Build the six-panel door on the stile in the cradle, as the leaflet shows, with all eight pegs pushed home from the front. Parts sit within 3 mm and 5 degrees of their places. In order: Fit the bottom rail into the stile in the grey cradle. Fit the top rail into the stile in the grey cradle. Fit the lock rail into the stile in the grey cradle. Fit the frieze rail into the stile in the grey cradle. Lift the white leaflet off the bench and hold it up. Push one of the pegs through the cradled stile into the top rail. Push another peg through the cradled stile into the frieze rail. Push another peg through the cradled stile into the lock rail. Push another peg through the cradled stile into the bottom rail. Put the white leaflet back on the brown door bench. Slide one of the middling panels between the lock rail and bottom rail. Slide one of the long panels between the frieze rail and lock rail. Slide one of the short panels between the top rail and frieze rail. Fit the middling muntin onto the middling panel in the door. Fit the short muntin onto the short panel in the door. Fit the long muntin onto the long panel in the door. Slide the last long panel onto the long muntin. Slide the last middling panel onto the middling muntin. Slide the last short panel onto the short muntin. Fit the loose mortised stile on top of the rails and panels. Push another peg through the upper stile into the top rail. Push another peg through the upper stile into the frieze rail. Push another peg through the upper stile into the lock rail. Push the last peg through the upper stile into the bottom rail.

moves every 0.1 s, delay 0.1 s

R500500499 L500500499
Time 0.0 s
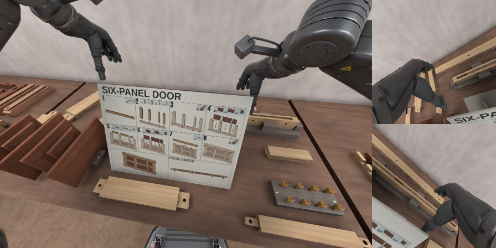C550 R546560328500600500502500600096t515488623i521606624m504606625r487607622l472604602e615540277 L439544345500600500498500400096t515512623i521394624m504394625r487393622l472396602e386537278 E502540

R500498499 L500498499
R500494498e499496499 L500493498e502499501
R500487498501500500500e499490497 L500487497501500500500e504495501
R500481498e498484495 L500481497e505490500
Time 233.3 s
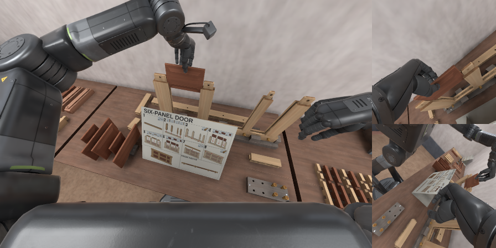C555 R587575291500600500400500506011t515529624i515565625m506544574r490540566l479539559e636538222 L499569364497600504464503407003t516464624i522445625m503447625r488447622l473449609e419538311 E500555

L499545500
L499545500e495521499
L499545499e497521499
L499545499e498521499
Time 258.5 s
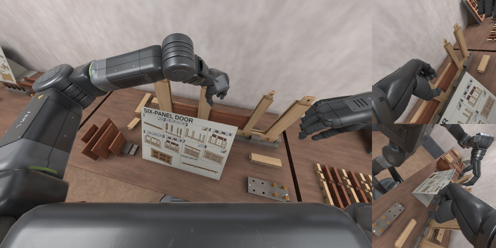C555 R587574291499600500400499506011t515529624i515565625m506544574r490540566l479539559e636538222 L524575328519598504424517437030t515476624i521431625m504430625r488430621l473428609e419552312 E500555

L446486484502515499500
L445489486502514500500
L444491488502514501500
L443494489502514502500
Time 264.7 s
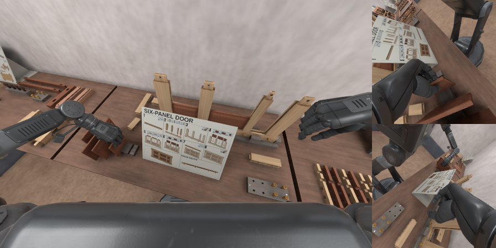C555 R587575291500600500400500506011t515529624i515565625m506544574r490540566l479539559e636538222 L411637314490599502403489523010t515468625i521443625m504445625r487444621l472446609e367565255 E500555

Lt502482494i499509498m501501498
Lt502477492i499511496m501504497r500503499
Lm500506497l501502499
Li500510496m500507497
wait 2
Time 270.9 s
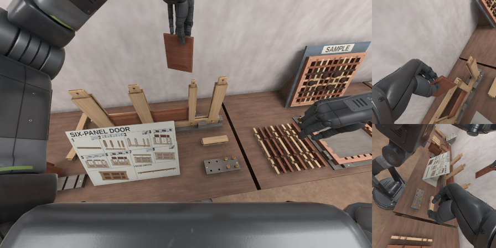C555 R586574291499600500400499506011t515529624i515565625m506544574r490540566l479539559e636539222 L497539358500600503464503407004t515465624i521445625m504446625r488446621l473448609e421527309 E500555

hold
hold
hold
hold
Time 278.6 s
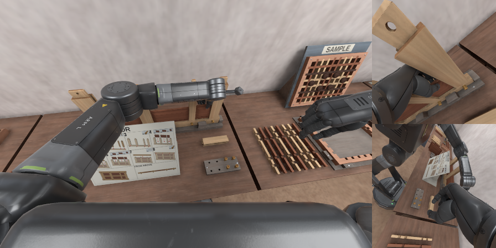C555 R587574291500600500400500506011t515529624i515565625m506544574r490540566l479539559e636539223 L526620364499600503508503400004t515465624i522446625m504446625r488447621l473448609e453565313 E500555

hold
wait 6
Lt500491498i499506498m500502499r500501500
Lt501500500i500501500m500501500r500501500
Lt500501500i500499500m500499500r500499500l500499500
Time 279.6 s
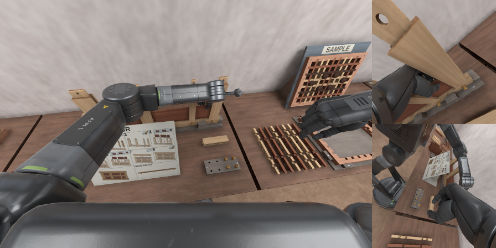C555 R587574291500600500400500506011t515529624i515565625m506544574r490540566l479539559e636539223 L526621364499600504508504400005t515465625i522445625m504446625r488447621l473448609e453566313 E500555

Lt500501500i500498500m500498500r500498500l500498500
Lt500501500i500497500m500497500r500497500l500497500
Lt500502500i500497500m500497500r500496500l500496500
Lt500508499i500490500m500490500r500490500l498489500
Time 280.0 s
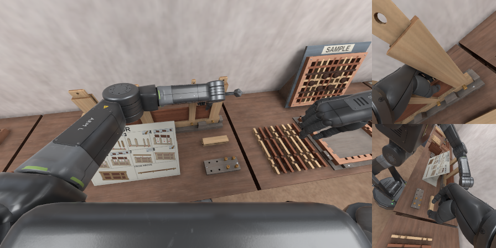C555 R587574291500600500400500506011t515529624i515565625m506544574r490540566l479539559e636539223 L526622364499600503508504400009t515467625i522443625m504444625r488445621l473446609e453566313 E500555

Lm500490500r500490500l500490500
Lt500504500r500492501l500490500
Ll501493500
Li499499500r500498500
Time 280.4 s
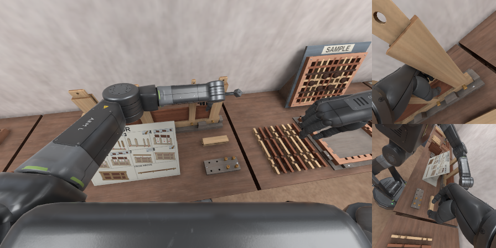C555 R587574291500600500400500506011t515529624i515565625m506544574r490540566l479539559e636539223 L526622364499600503508503400026t515474624i522434625m504434625r488434621l472434609e453566313 E500555

hold
Lm500500501
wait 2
R496516511505503503500 L499491500
R493531522509506506500 L499481500
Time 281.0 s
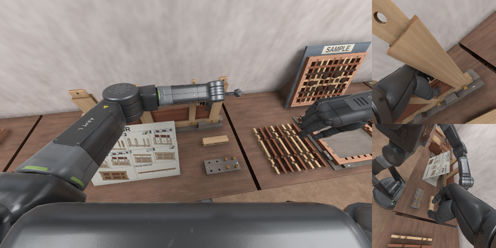C555 R587574291500600500400500506011t515529624i515565625m506544574r490540566l479539559e636539223 L526622364499600503508503400026t515474625i521433625m504433626r488432621l473430609e453566313 E500555

R495540528512507508500 L499475500
R499540529512508508500 L499474500
R502540531512509509500 L499472500
R502537529510509508500 L499473500e501482503
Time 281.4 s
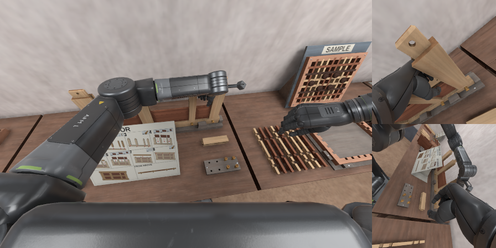C555 R585588302491599514402489514011t515529624i515565625m506544574r490540566l479539559e636538222 L526613364499600503508504400026t515474625i521433625m504433626r488432621l473430609e452562314 E500555

R502525519507507505500 L498482500
hold
hold
L499501499
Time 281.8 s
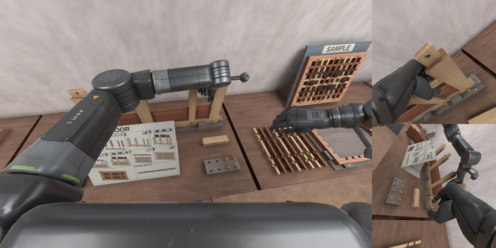C555 R586597311485596525405479522011t515529624i515565625m506544574r490540566l479539559e636540225 L526604364499600503508504400026t515474625i521433625m504433626r488432621l473430609e452556315 E500555

hold
hold
hold
Rt500499501i500502501m500500501
Rt500490502i500512502m499501511r500499505l500499501
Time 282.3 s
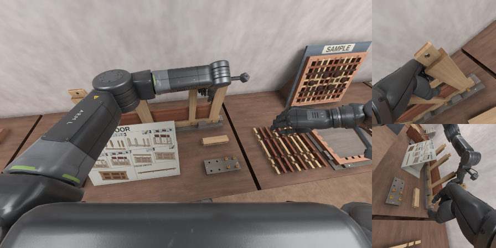C555 R586597310485596525405479522011t515529624i515565625m506544574r490540566l479539559e636540224 L526605364499600503508503400026t515474625i521433625m504433626r488432621l473430609e452556315 E500555

Rt500476502i502525502m498510532r499501524l501497514
Rt500466499i502530499m497539546r496527550l499509538
Rt500470496i504525497m498559536r497558548l493542546
Rt500482496i505516496m500542517r499558527l491562527
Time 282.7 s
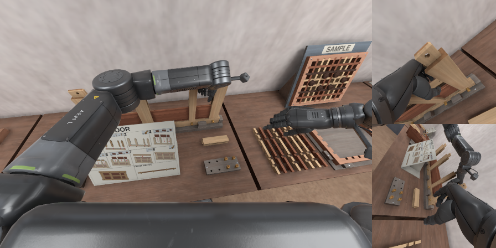C555 R586597310485596525405479522066t515500626i517594627m504567618r488552608l479541589e636540224 L526605364499600503508503400026t515474625i521433625m504433626r488432621l473430609e452556315 E500555

Rm501523501r501534506l495550505
Rm500511499r501515498l499527493
Rr500509498
R499501500t500502500i500502499m500499500r500504499l500503498
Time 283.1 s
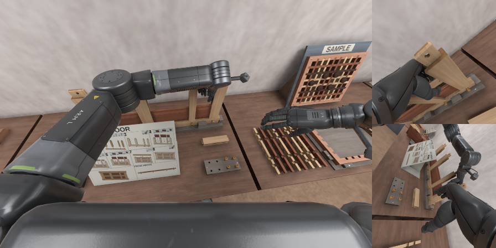C555 R586597310485596525405479522096t515488623i521602625m504603625r488600623l472599605e636540224 L526605364499600503508503400026t515474625i521433625m504433626r488432621l473430609e452556315 E500555

R499511509502503503500t500511502i500496500m500490500r500495500l500496502 L499491500
R499527522505508507500t500516501i500491499m500487500r500488500l500493504 L499476500
R498538531506512510500t500516501i500494499m500488500r500489500 L499464500
R496541533506514511500t500512500i500496498m500488500r500489500l501495502 L499459500
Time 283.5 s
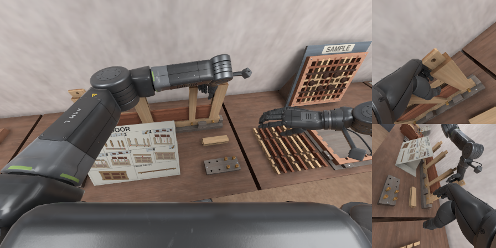C555 R585604316481594530408472527078t515501624i521593627m504594625r488596622l472598606e637542227 L526598364499600503508504400026t515474625i521433625m504433626r488432621l473430609e452554315 E500555

R492537530504515510500t500505500i500493499m500490500r500489500l501492503 L499457499e502465500
R488535527501517509500t500505500i500490500m500495500r500496500l500491502 L499454499e501457498
R484531523498517508500t500503500i500495500m500497500r500495500l500492501 L499458500e501458496
R481527520496517507500t500502500m500499500 L499468500e502472496
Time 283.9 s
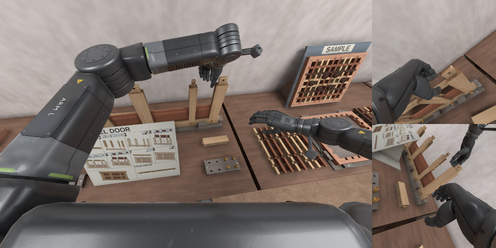C555 R582618328475589537419460542061t515509624i521586625m504584625r488586622l473589609e637549237 L526583364499600504508504400026t515474625i521433625m504433626r488432621l473430609e452542315 E500555

R478522516494517505500t500507500i500498500m500497500l500499500 L498480500e503485498
R475518512493517504500t500502500i500498500m500499500 L499491499e502494499
R472514509492517503500t500507500i500494500m500498500
R471511507491517501500t500497500i500499500m500501500
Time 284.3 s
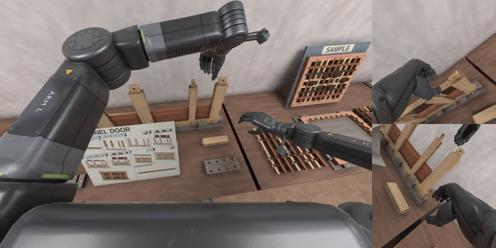C555 R574628335477590536435458564053t515515624i521583625m504582625r488583622l472585609e636556246 L526573364499600503508503400026t515474625i521433625m504433626r488432621l473430609e453534314 E500555

R471507506490516500500i500501500
R471507502489515499500
R471507500488515498500
R470505499488515497500
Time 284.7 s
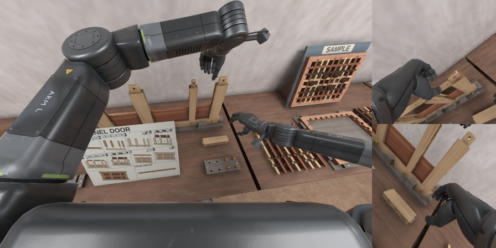C555 R561632336484595525454470584055t515512624i521582625m504582625r488583622l472585609e634558257 L526573364499600503508503400026t515474625i521433625m504433626r488432621l473430609e453534314 E500555

R471504498488515496500
R472505497489514495500
R475507496488514494500e478507540
R478509496488514494500e477505539
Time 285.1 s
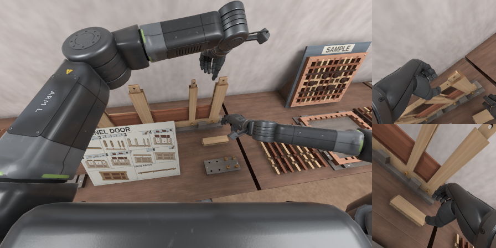C555 R550634335493599511472487595056t515512624i521582625m504582625r488583622l472585609e628561271 L526573364499600503508503400026t515474625i521433625m504433626r488432621l473430609e453534314 E500555

R485517498491511495500
R492529499495506497500
R498528499498502498500
R500515499
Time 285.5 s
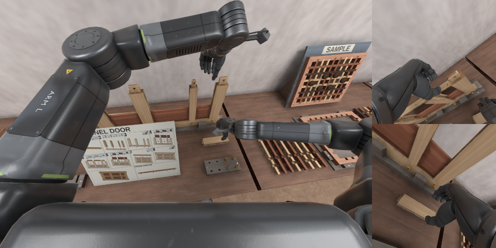C555 R546643333500600500484500599056t515512624i521582625m504582625r488583622l472585609e620565283 L527573364499600503508503400026t515474625i521433625m504433626r488432621l473430609e453534314 E500555

hold
R499500499500500500500
hold
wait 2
R500510500
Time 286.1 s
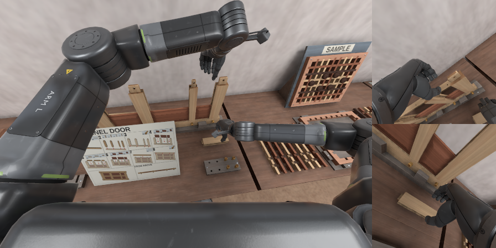C555 R546645333500600500484500599056t515512624i521582625m504582625r488583622l472585609e619567284 L526573364499600503508503400026t515474625i521433625m504433626r488432621l473430609e453534314 E500555

R501521500500501500500
R500530499
R499532499e492515503
R499528499e493512503
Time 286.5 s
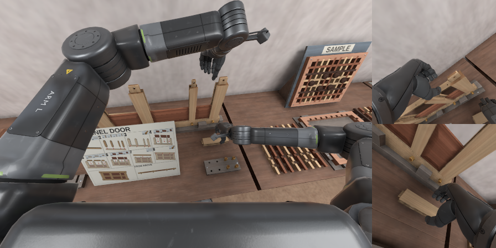C555 R546652334500600500485500599056t515512624i521582625m504582625r488583622l472585609e617571284 L526573364499600503508503400026t515474625i521433625m504433626r488432621l473430609e453534314 E500555

R500521499e495509502
R500512499
R499505500
R499502499
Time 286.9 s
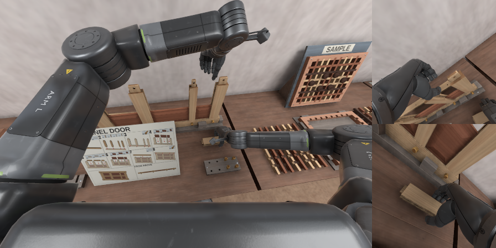C555 R546661334500600500485500599056t515512624i521582625m504582625r488583622l472585609e615575285 L526573364499600503508503400026t515474625i521433625m504433626r488432621l473430609e453534314 E500555

R499501499
hold
Rt500503500i500497500m500497500r500497500l500497500
Rt500505500i500495500m500495500r500495500l500494500
Rt500505500i500495500m500495500r500495500
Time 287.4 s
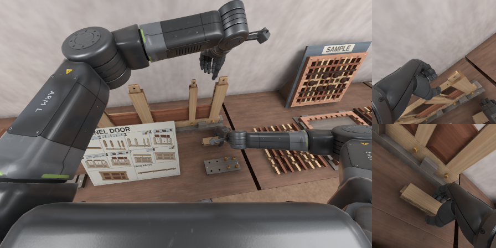C555 R546661334500600500485500599053t515513624i521581625m504581625r488581622l472583609e615575285 L526573364499600503508503400026t515474625i521433625m504433626r488432621l473430609e453534314 E500555

Rt500504500i500495500m500495500r500495500l500495500
Rt500504500i500495500m500495500r500495500l500494500
Rt500504500i500495500m500495500r500495500l500494500
Rt500504500i500495500m500495500r500494500l500495500
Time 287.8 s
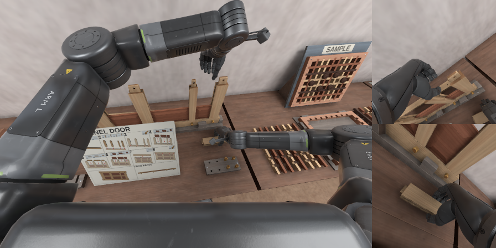C555 R546661334500600500485500599041t515519624i521574625m504574625r488574622l472575609e615575285 L526573364499600503508503400026t515474625i521433625m504433626r488432621l473430609e453534314 E500555

Rt500504500i500495500m500495500r499494500l500495500
Rt500499500i500495500m500495500r500497500l500495500
Ri501500500m500495500r500501499l500495500
Rt500506499i500498500m500500499r500498499
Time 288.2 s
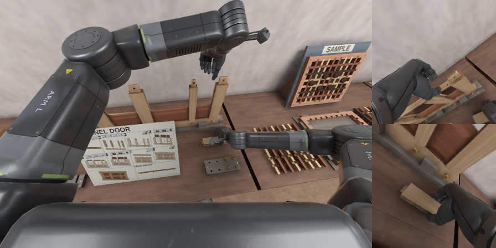C555 R546661334500600500485500599035t515519625i521569626m504568625r488570622l472569609e615575285 L526573364499600503508503400026t515474625i521433625m504433626r488432621l473430609e453534314 E500555

Rt501517497i500495499m500499499
Rt501524494i499489497m500497498
Rt501524493i500487496m500494498r500497499l501498500
Rt501523494i500486496m500493498
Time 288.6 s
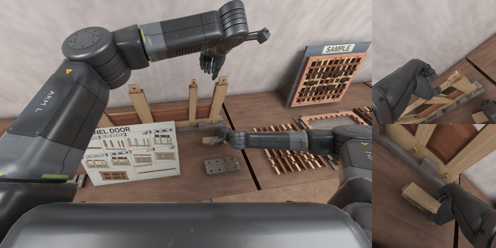C555 R546661334500600500485500599031t516523624i521569625m504569625r487570621l472567609e615575285 L526573364499600503508503400026t515474625i521433625m504433626r488432621l473430609e453534314 E500555

Rt500522494
hold
Rl500498500
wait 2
R499487499 L477494499497499497500t500505500i500495500m500494500r500494500l500495500
R499473500 L456487499494498494500t500511500i500489500m500489500r500489500l500490500
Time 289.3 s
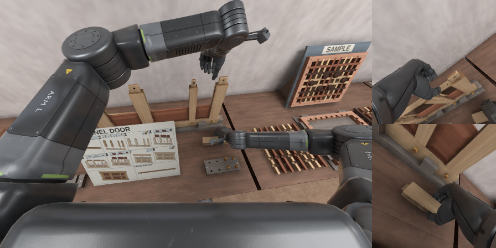C555 R546661333500600500485500599031t516523624i521569625m504568625r487569621l472566609e615575285 L526573364499600503508503400027t515474625i521432625m504433626r488432621l473430609e453534314 E500555

R498458500501500499500 L443483502490496490500l500491500
R495451500501499498500e507476501 L447485503488497488500l500494500e449502497
R490448500503497495500t498522494l501498499e502476507 L455487503486497487500
R485448501505496491500e493478516 L462488503486497486500
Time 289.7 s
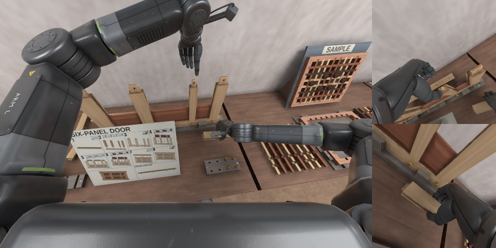C555 R546646334501600501485499599031t516523624i521569625m504568625r487569621l472566609e618568284 L508567364511599491511490401047t515484625i521422625m504422626r488422621l473420609e434535314 E500555

R478448501507494489500e483479524 L466490503486498486500
R475449503507493488500 L468491503486499486500
R473450503508492487500 L472492501485499487500
R473451503508492488500l500499500 L475493501485499487500
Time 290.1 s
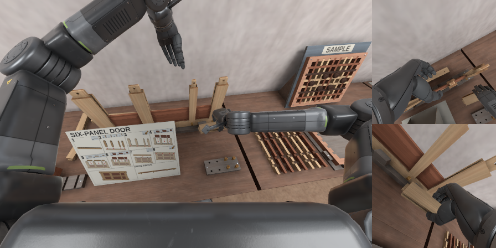C555 R539625335515598510477493597031t516523624i521569625m504568625r487569621l473565609e613559292 L495563364531591473510469405048t515485625i521422625m504422626r488421621l473419609e421538311 E500555

R472451503509491489500e470474526 L478494500486499487500
R472453504509490490500 L480495499486499487500
R471453505510488491500 L484495497485499488500
R471453506511487492500 L486497496485500488500
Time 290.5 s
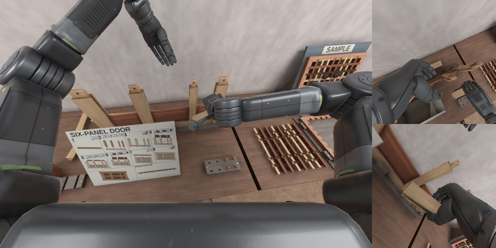C555 R526602337529592527461485591031t516523624i521569625m504568625r487569621l472566609e602549303 L485559364549574455503447415048t515485625i521422625m504422626r488421621l473419609e415542310 E500555

R471454506512487494500e481471510 L490498495485500488500
R472454507512486497500 L492501494485500487500
R473454507513486500500 L498503490485500487500
R475453508512487503500 L504506485486500489500
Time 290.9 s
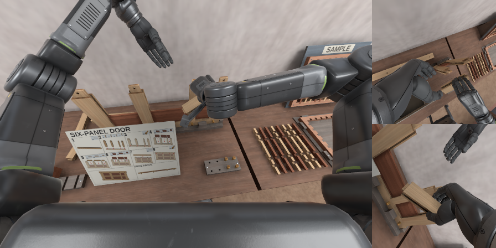C555 R515582341528584547443475578031t516523624i521569625m504568625r487569621l472566609e594538307 L482557362561553441491430429048t515485625i521422625m504422626r488421621l473419609e414546309 E500555

R476453507510490504500e496479498 L515511478490500493500
R478456507508492504500 L522515475494500496500
R486472503t497522494r501497499 L517511481
R495489500
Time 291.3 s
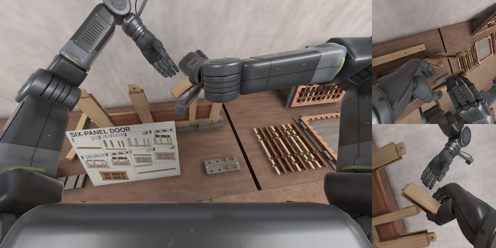C555 R505564345516577561435462566031t516523624i521569625m504568625r487569621l472566609e592530306 L488561353565539435484423438048t515485625i521422625m504422626r488421621l473419609e412553309 E500555

hold
R501501500501500501500
hold
hold
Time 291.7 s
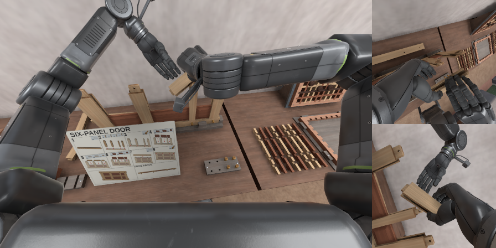C555 R504562345516577562435461565031t515523624i521568625m504568625r488570621l472566609e592529306 L489562352565539435484423438048t515485625i521422625m504422626r488421621l473419609e412555308 E500555

R500500498
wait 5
R501500498 L502500498
hold
hold
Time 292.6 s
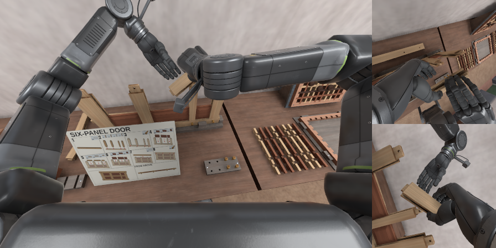C555 R504562345516577562435461565031t515523624i521568625m504568625r488570621l472566609e592530306 L489562352565539435484423438048t515485625i521422625m504422626r488421621l473419609e412555308 E500555

hold
R500501499 L504501497499502501500
L508503494498503502500
Rt499522494l500499500 L513506488499503502500
L516509483
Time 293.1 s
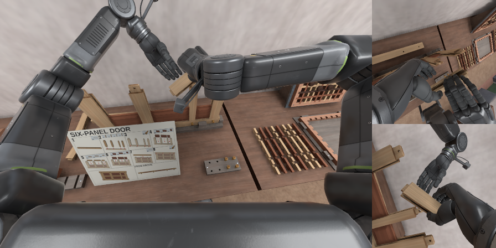C555 R504563345516577562435461565031t515523624i521568625m504568625r488570621l472566609e592530306 L491562351563539433484422440048t515485625i521422625m504422626r488421621l473419609e413554309 E500555

L515509482e497507498
L511508486e496503498
R500500499 L507505491
L504504494
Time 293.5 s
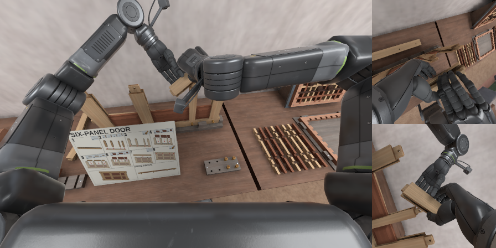C555 R504563345516577562435461565031t515523624i521568625m504568625r488570621l472566609e592530306 L496566346562540432484422440048t515485625i521422625m504422626r488421621l473419609e413557309 E500555

hold
hold
hold
Lt500494500i500505500m500506500r500505500l500505500
hold
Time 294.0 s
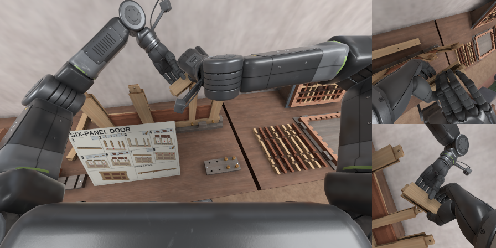C555 R504563345515577562435461565031t515523624i521568625m504568625r488570621l472566609e592530306 L497566344562539432484422440048t515485625i521422625m504422626r488422621l473419609e412557308 E500555

Li500505500m500506500r500505500l500505500
Lt500495500i500504500m500506500r500505500l500505500
Lt500496500i500504500m500506500l500505500
Lt500496500i500504500m500506500r500504500l500505500
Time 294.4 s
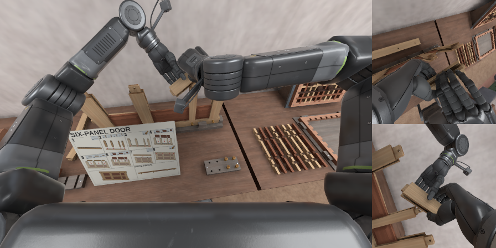C555 R504563345516577562435461565031t515523624i521568625m504568625r488570621l472566609e592530306 L497566344562539432484422440033t515478625i521428625m504431626r488429621l473427609e412557308 E500555

Lt500495499i500504500m500506499r500504500l500505500
Rt500522494m501494499 Lt500495500i500504500m500501499r500504500l500505500
Lt500499500i500504500r500504500l500505500
Lt500501500i500504500r500504500l500505500
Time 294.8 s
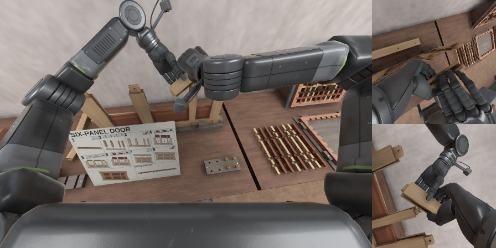C555 R504563345515577562435461565031t515523624i521568625m504568625r488570621l472566609e592530306 L497566344562539432484422440026t515474625i521433625m504434626r488434621l473433609e412557308 E500555

Lt500495499i500502500m500503500r500505500
Lt501485496i500505498m500505499
Lt502477493i500509497m500507498r500502499
Lt502476493i500510497r500503499
